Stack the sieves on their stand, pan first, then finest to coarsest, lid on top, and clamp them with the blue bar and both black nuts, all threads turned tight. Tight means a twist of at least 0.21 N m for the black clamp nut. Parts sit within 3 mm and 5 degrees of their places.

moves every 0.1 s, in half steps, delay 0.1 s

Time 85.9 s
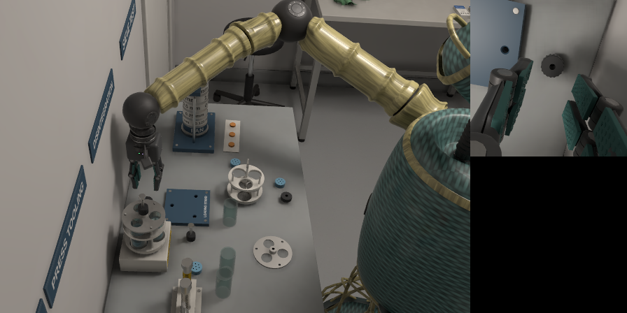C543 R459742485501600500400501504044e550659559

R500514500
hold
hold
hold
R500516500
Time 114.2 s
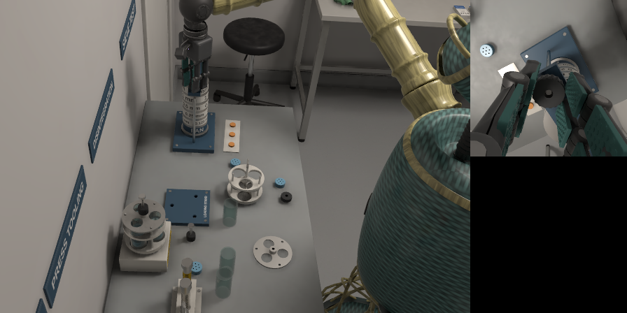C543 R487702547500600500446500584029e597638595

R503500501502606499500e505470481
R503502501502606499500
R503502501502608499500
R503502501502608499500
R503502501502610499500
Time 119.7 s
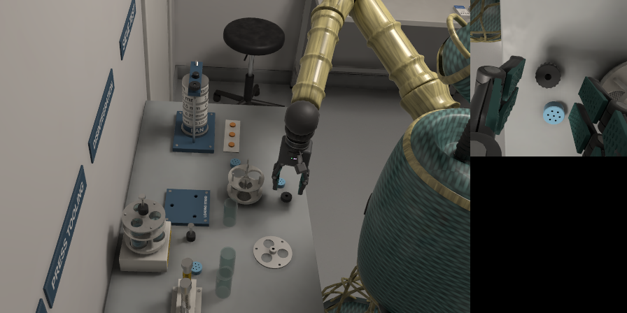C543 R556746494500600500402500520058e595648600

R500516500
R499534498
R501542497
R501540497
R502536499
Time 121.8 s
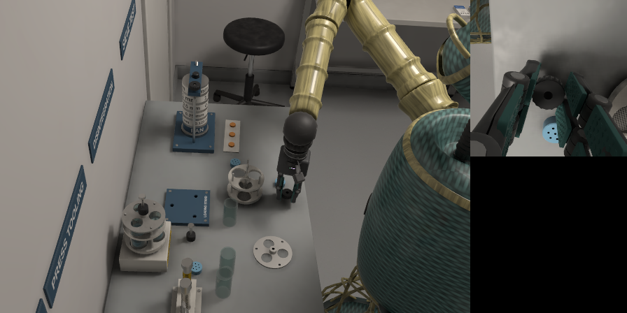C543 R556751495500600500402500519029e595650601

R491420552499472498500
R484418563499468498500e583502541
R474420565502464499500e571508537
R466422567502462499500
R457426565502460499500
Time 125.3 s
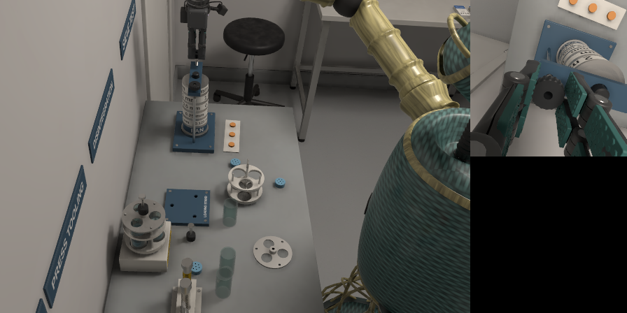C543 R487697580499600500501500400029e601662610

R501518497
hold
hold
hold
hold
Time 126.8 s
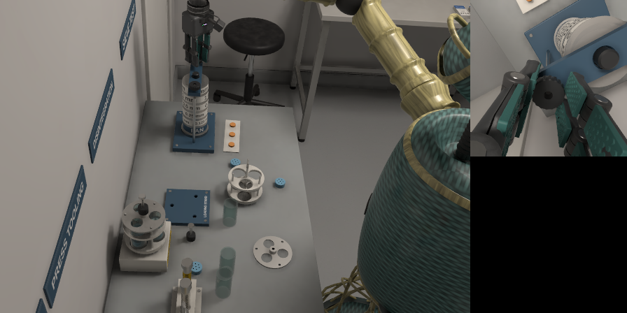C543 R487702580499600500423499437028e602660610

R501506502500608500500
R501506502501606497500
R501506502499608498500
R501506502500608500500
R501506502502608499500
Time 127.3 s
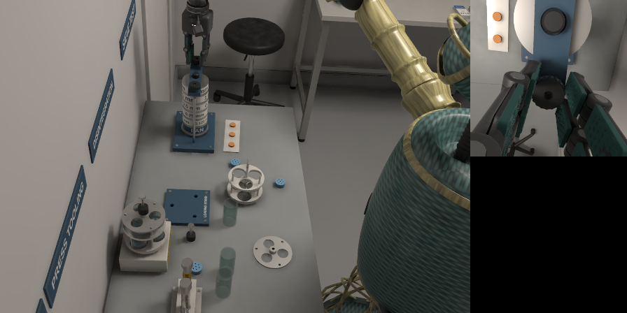C543 R487702580499600500408500540028e603654608

R501506502501608497500
R503506501500608500500e503484493
R503506501502608499500
R503506501501606497500
R503506501499608498500
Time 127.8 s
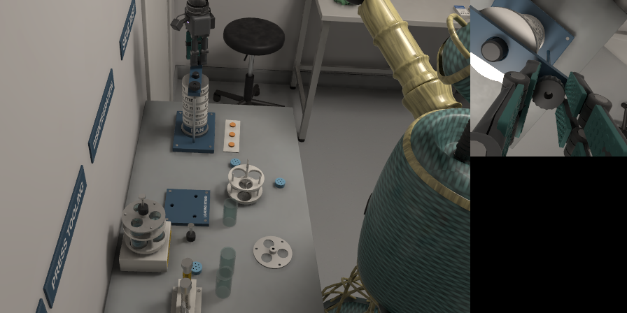C543 R486702580499600500484500599028e604648605

R503506501500608500500
R504504500501608497500
R504506500501608497500
R504504500501608497500e502476487
R503504498501606497500
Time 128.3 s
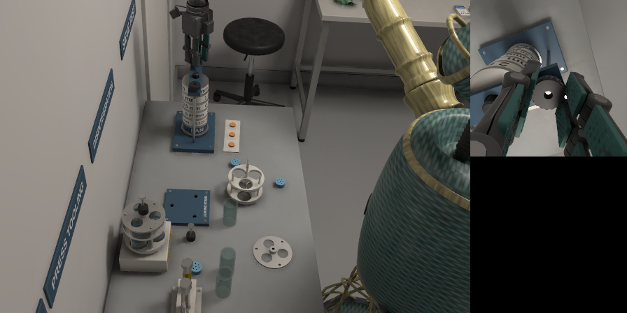C543 R486702580499600500575501567028e605640602

R503504498499606498500
R503506498500606500500
R503506498501608497500
R502506499501610497500
R502506499501612497500
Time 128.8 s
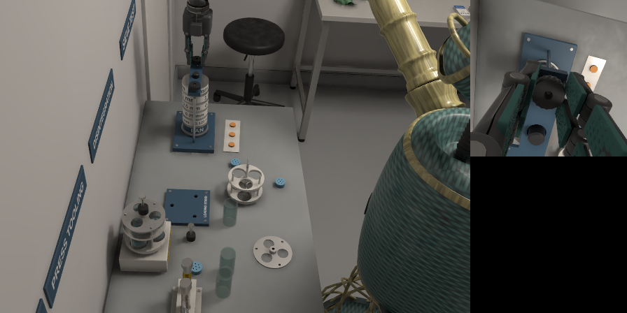C543 R487702580499600500599501483028e605634597

R502506499501612497500
R502506499501612497500e496468470
R502506499501602497500
R502506499499586498511
R500504500499530498500e495484484
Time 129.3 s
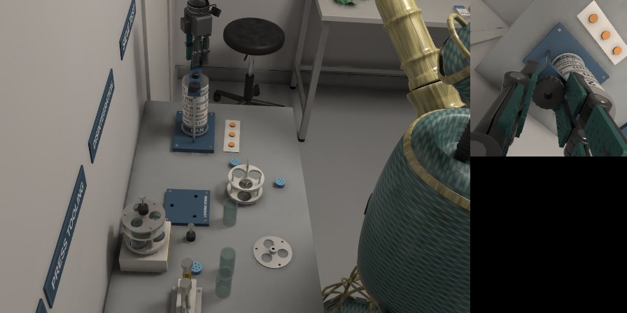C543 R487702580499600500534500406031e605623588

R500504500501462497500
R500500500500418500500
R500500500500398500500
R500498500500390500500
R499498498500390500500
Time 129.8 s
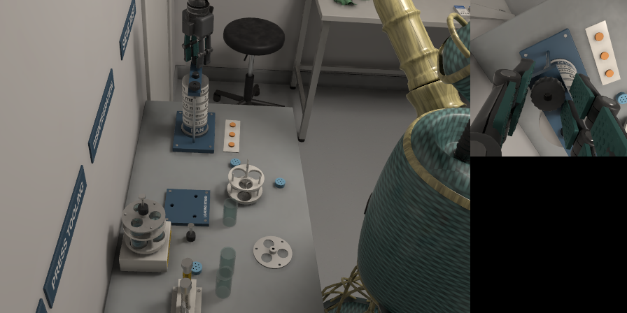C543 R487702580500600500587500450040e605629593

R501498497500390500500
R502500499500392500500
R500500500499392498500
R500500500499394498500
R499500498500394500500
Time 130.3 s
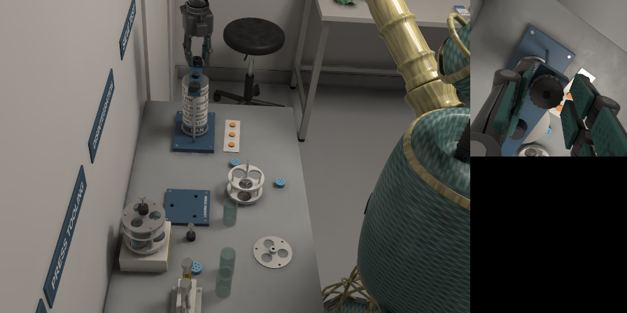C543 R487702580500600500588500547040e605638600

R501500497498394501500
R499500498498396501500
R500498500500396500500e497534518
R500498500500394500500
R499500498500392500500
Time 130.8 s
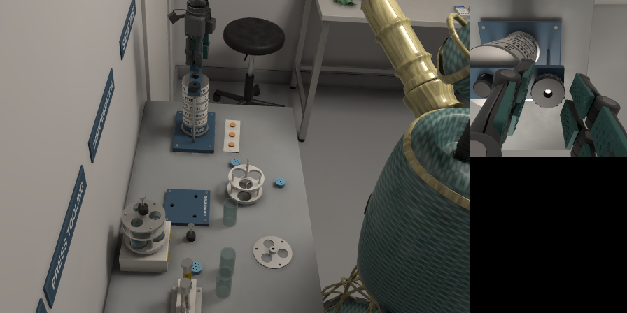C543 R487702580500600500518500598040e605644604

R499500498500394500500
R501498497500396500500
R502500499500396500500
R500500500500394500500
R499500498499394498500
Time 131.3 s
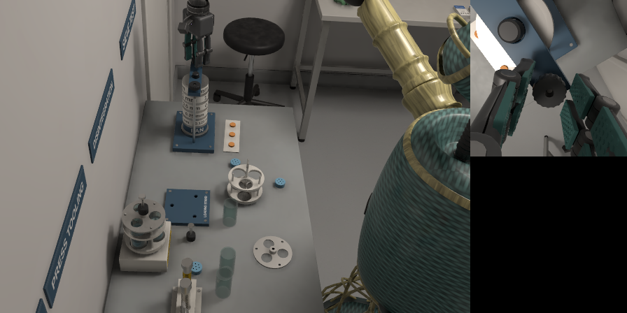C543 R487702580500600500421500561040e604652607

R499498498500394500500
R499498498500394500500
R502500499500394500500
R500500500500394500500e495524508
R500498500500394500500
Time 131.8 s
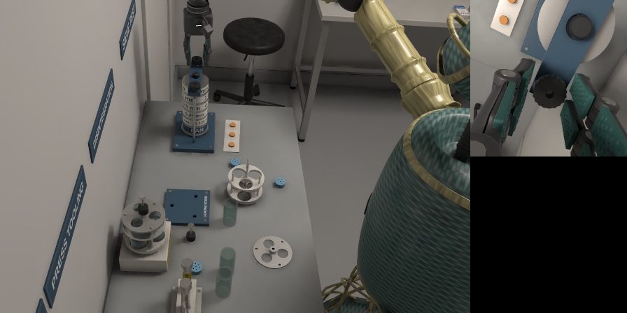C543 R487702580500600500406500467040e603658609

R500500500500394500500
R499498498500394500500
R499500498500396500500
R499500498500404500500
R501498497500412500500
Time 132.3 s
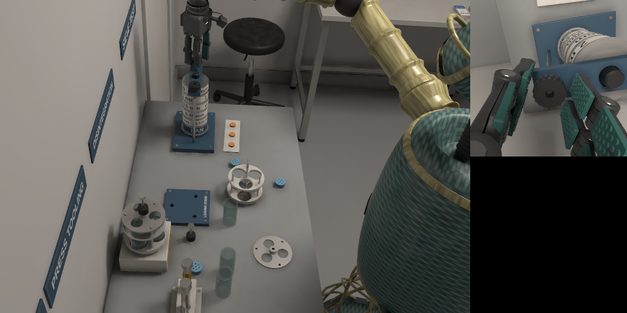C543 R487702580500600500473500404040e602662611

R502498499500438500500e493518504
R499500498500472500500
hold
R501500497502500499461
hold
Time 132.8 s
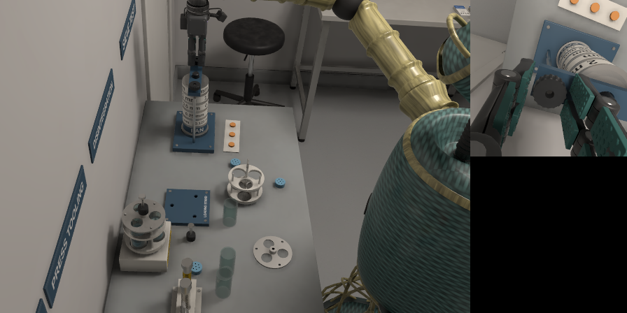C543 R487702580500600500501500400039e601665611

hold
hold
hold
hold
R500500500500534500500
R500500500500570500500
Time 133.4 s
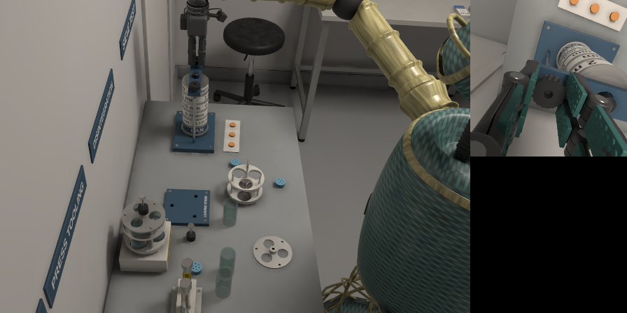C543 R487702580500600500492500400029e601664611

R500500500500590500500
R500500500500596500500
R500500500500600500500
R500500500500606500500
R500500500500606500500
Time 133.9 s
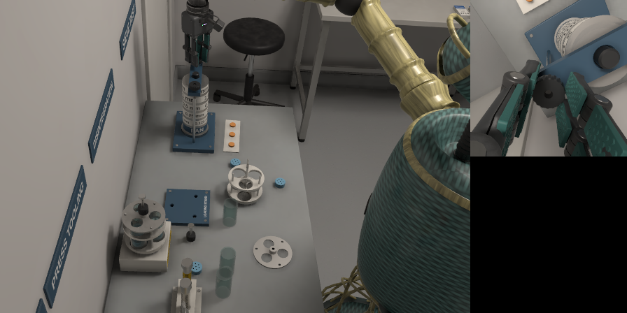C543 R487702580500600500416500445029e602659610

R500500500500606500500
R501500502500606500500
R501500502502606499500e504484495
R501500502502606499500
R501500502500606500500
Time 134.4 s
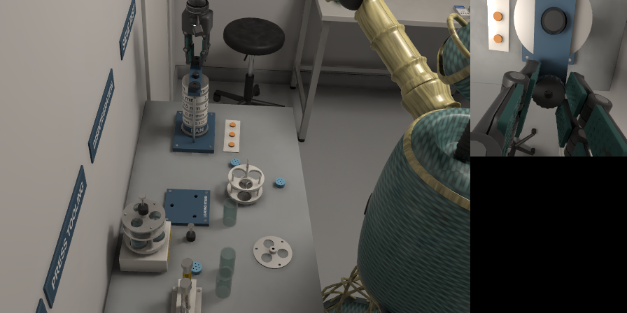C543 R487702580500600499409500541029e603654608

R503500501502606499500
R503500501502606499500
R503500501502608499500
R503500501502608499500
R503500501502606499500e503480489
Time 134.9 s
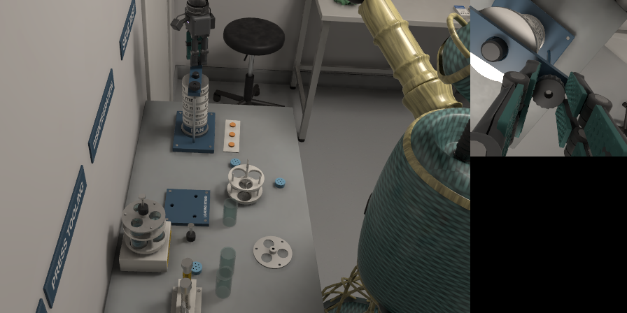C543 R487702580499600500485500599029e604647605

R503500501502606499500
R503500501501606497500
R503500501501606497500
R503500501502606499500
R503500501502606499500
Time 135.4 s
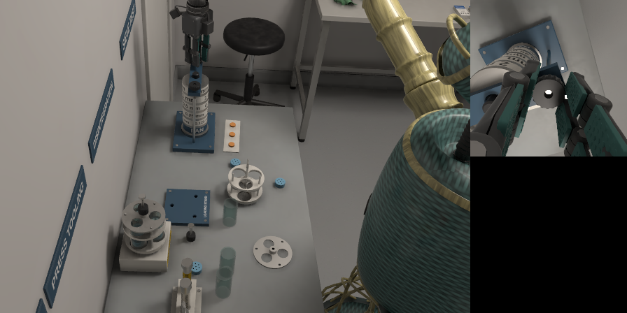C543 R487702580499600500568501574029e605642602

R503502501501608497500
R502502499501606497500
R502502499501606497500
R502502499501608497500e501470478
R502502499501610497500
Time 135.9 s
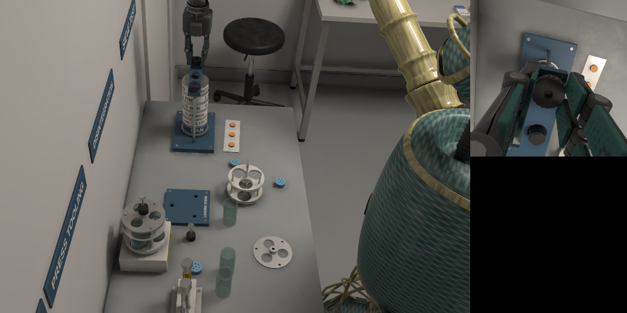C543 R487702580499600500599501483029e605633597

R502502499501612497500
R502502499501610497500
R502502499501600497500
R502502499501586497510
R502502499501528497500
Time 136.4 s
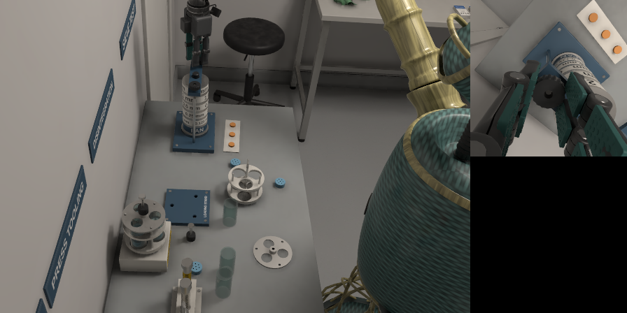C543 R487702580499600500534500406031e605622587

R500500500499462498500
R500500500500416500500
R500500500500396500500
R499498498500390500500
R500500500500390500500
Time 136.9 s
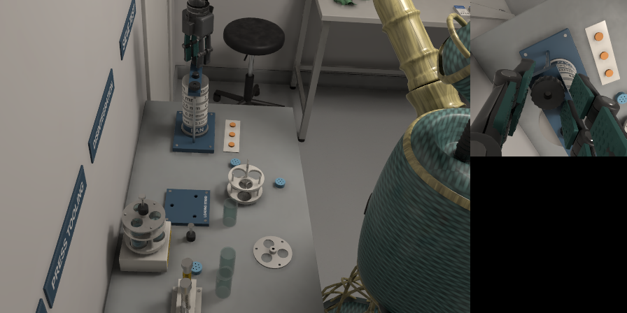C543 R487702580500600500587500450039e605629594

R500500500500390500500
R500500500500394500500
R499500498500394500500
R501500497500394500500
R501500497500394500500
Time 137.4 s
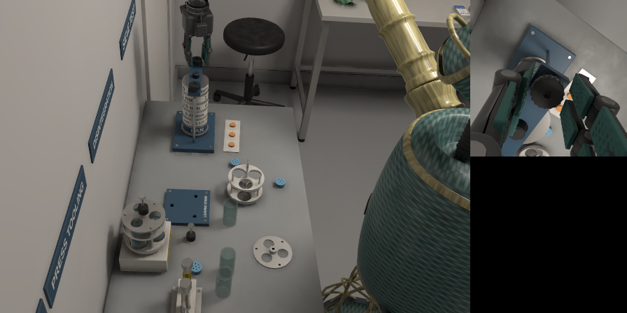C543 R487702580500600500588500547039e605638600

R500500500499394498500
R500500500499394498500
R500500500500394500500
R501498497498394501500
R501498497500394500500e496532516
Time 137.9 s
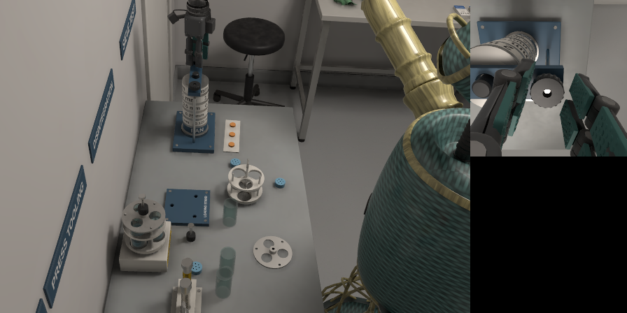C543 R487702580500600500508500600039e605645604

R499500498500394500500
R500502500500394500500
R500500500500394500500
R499498498500394500500
R499500498499396498500
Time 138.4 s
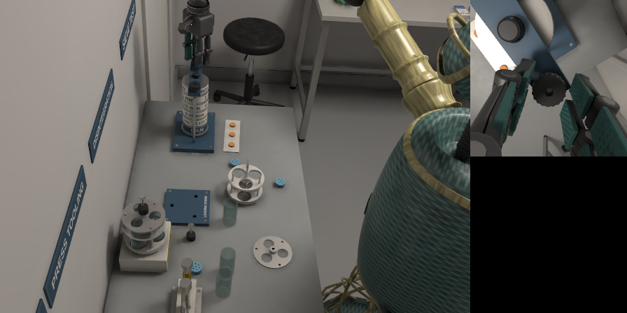C543 R487702580499600500427499569039e604651607

R499500498499394498500
R500500500500394500500
R501500497500394500500
R501498497500394500500
R499498498500394500500e495526508
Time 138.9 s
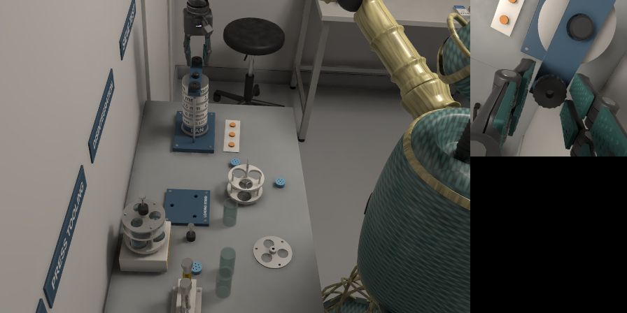C543 R487702580500600500403500476039e603657609

R500500500500394500500
R500502500500396500500
R500500500500398500500
R501498497500404500500
R499498498500412500500
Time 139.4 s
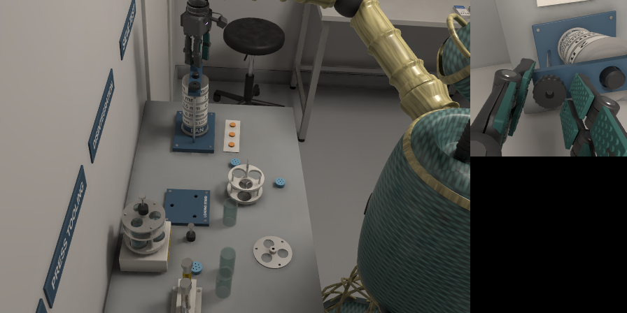C543 R487702580500600500465500406039e602662611

R500500500500438500500
R499500498500472500500
hold
R501498497500500500461
hold
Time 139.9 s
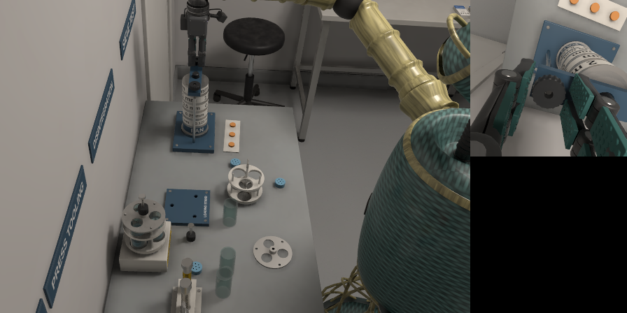C543 R487702580500600500501500400039e601664611

R500500500
hold
hold
hold
R500500500500534500500
R500500500500570500500
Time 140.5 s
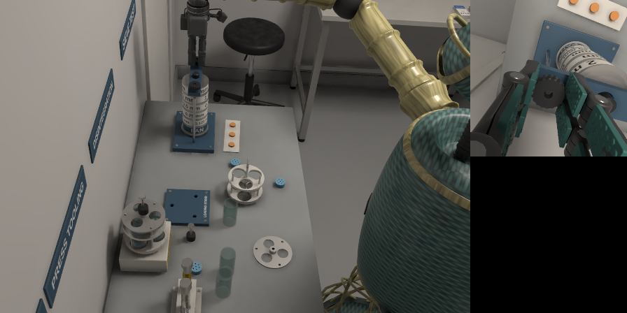C543 R487702580500600500498500400029e601664611

R500500500502590499500e501490497
R500500500502598499500
R500500500500602500500
R500500500500606500500
R501500502502606499500
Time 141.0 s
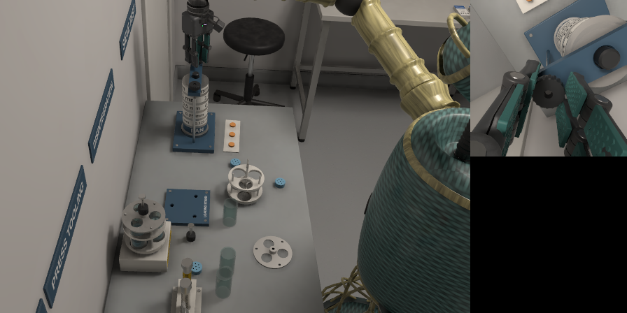C543 R487702580500600500416499446029e602659610

R501500502500606500500
R501500502500606500500
R501500502502606499500
R501500502502606499500e503484493
R501500502500606500500
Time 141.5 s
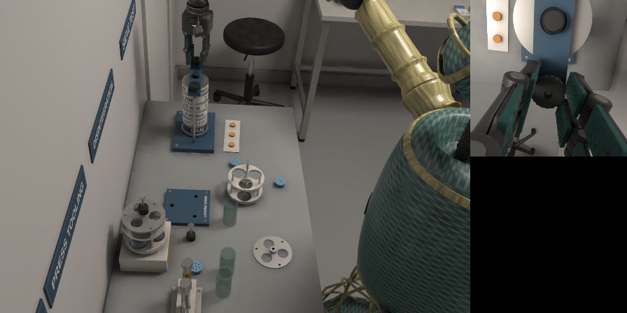C543 R487702580499600500405500531029e603654608

R503500501500608500500
R503500501501608497500
R503500501501606497500
R503502501500604500500
R503502501500606500500
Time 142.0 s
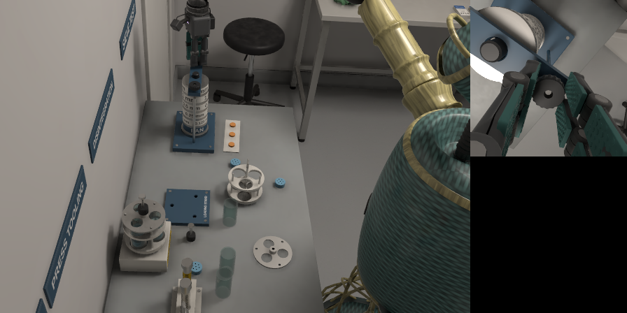C543 R487702580499600500484500599029e604647605

R503502501499608498500
R503502501499606498500e502478487
R503502501499606498500
R502502499499606498500
R502502499502606499500
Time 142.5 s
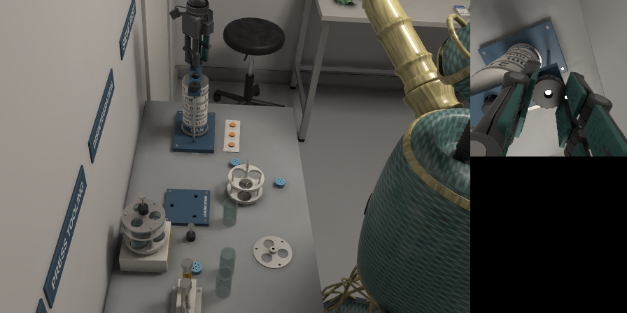C543 R487702580500600500568501574029e605642602

R502502499502606499500
R502502499502606499500
R502502499502606499500e500472481
R502502499501608497500
R502502499499610498500
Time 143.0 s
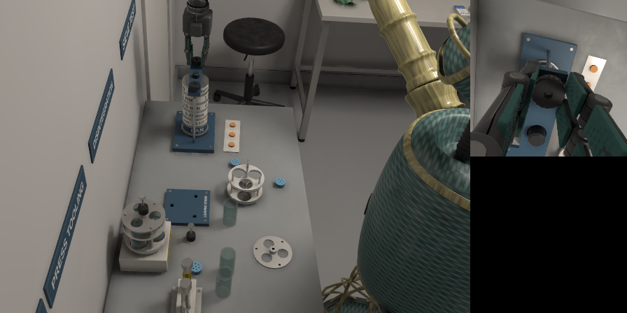C543 R487702580499600500596501473029e605632596

R502502499501612497500
R502502499501612497500
R502502499501602497500
R502502499501586497510
R500502500501528497500
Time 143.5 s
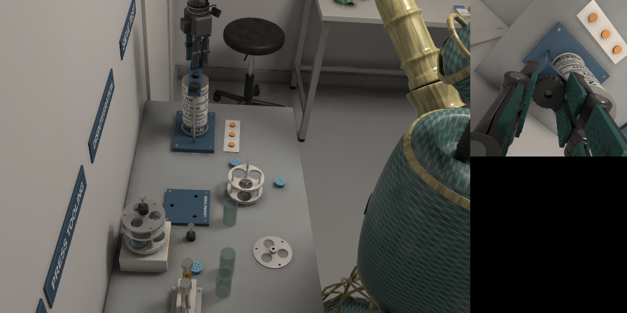C543 R487702580499600500540500408029e605624589

R500502500499460498500
R500500500500416500500
R503500501500398500500
R501498497500390500500
R499500498500390500500
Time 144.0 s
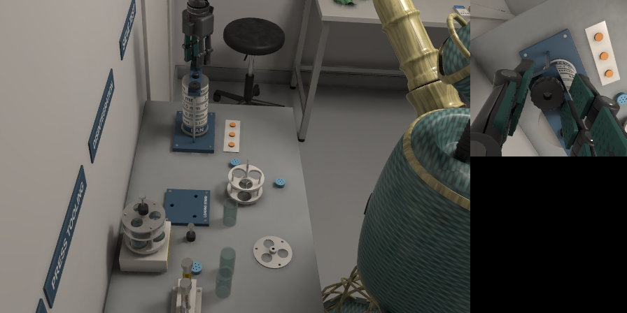C543 R487702580500600500581500441039e605627592

R499500498500390500500
R500500500500392500500
R499498498500394500500
R500498500499394498500
R500500500499394498500
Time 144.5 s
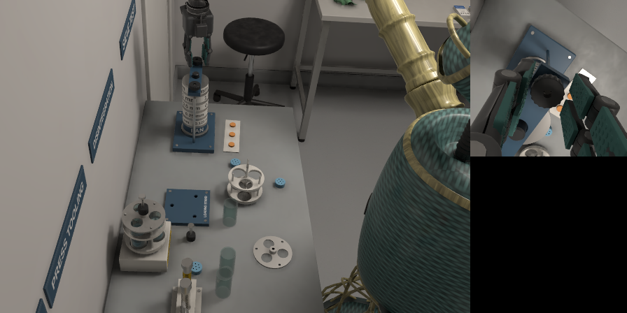C543 R487702580500600500588500547039e605638600

R499502498498394501500
R501500497498394501500
R502498499500394500500
R499500498500394500500
R499500498500394500500
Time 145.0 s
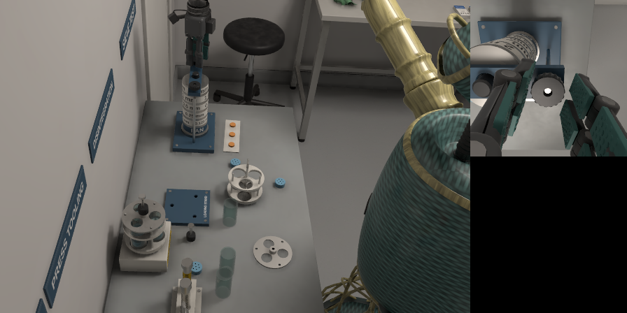C543 R487702580500600500518500598039e605644604

R500500500500394500500
R500500500500394500500
R500500500500394500500e494530513
R499500498500394500500
R499500498500394500500
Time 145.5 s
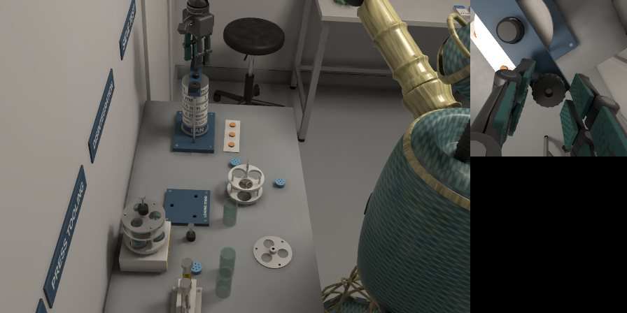C543 R487702580500600500421500561039e604653608

R501498497500394500500
R501500497499394498500
R500500500499394498500
R500500500500394500500
R500500500500394500500
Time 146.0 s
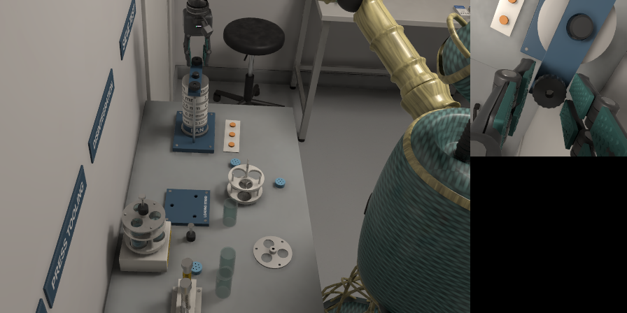C543 R487702580500600500403500476039e603657609

R501498497500396500500
R499498498500396500500e497522507
R500500500500398500500
R500500500500404500500
R501500497500412500500
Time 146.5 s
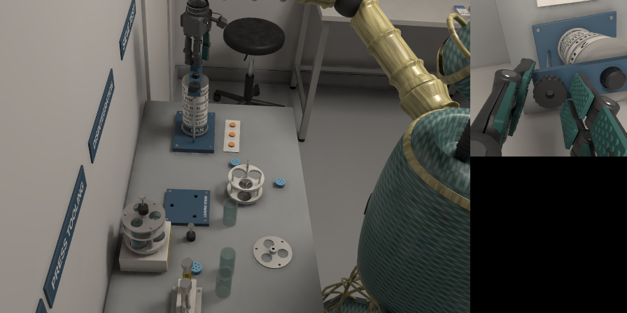C543 R487702580500600500473500404039e602663611

R501500497500438500500
R499498498500474500500
R499498498500494500500
R499500498500500500461
hold
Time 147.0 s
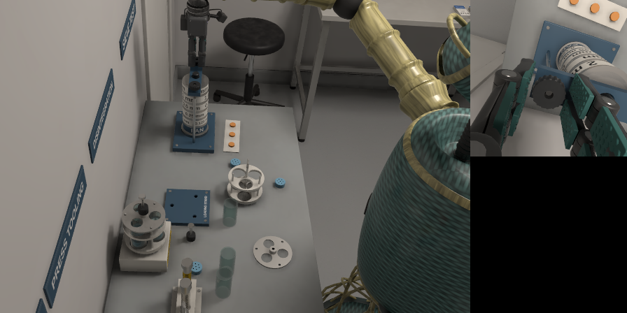C543 R487702580500600500501500400036e601664611

hold
hold
hold
hold
R500500500500534500500
R500500500500570500500
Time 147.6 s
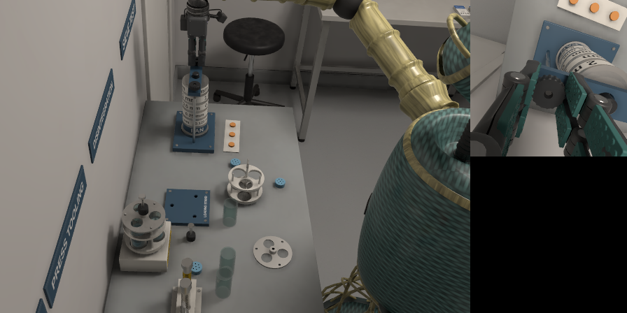C543 R487702580500600500491500400028e601663611

R500500500502590499500e502490496
R500500500502598499500
R500500500502602499500
R500500500502604499500
R500500500502606499500
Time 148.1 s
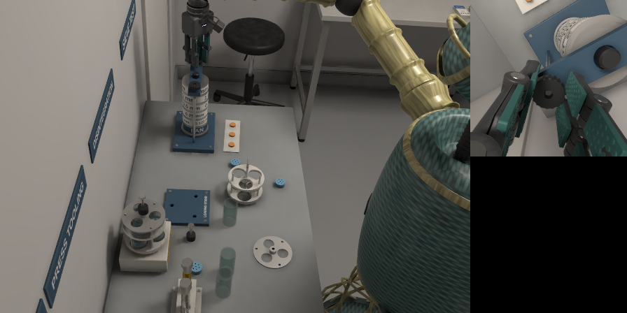C543 R487702580500600500422499438028e602661610

R501500502502606499500
R501500502502606499500e501484495
R501500502502606499500
R501500502502606499500
R501500502501608497500
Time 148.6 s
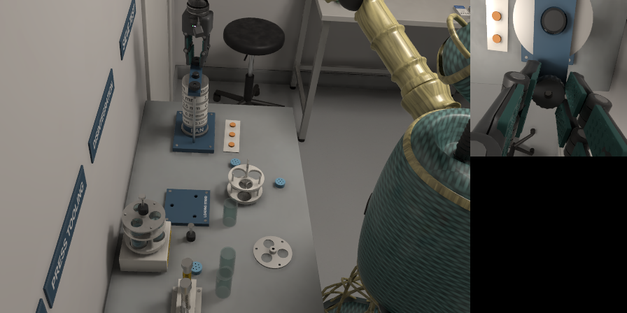C543 R487702580499600500409499541028e603654608

R501500502501606497500
R503500501501604497500
R503500501499606498500
R503500501499608498500
R503500501501606497500e501480490
